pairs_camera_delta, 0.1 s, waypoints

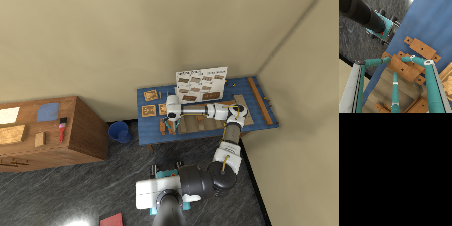R 29 120 1125, 3 63 77, -13 -77 63, 38, tips 0 -22 198, 21 13 199, -24 14 199. Base. Camera 1155, 0 -43 -90

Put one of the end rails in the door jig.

position x=+61 y=-37 z=+20 rotation rx=-0.2 ry=+0.3 rz=-0.2 grip=-15 thumb thumb_x=+0 thumb_y=+11 thumb_z=-3 index index_x=-23 index_y=-7 index_z=-7 middle middle_x=+24 middle_y=-9 middle_z=-7 | base forward=+0 left=+0 turn_left=+0.0
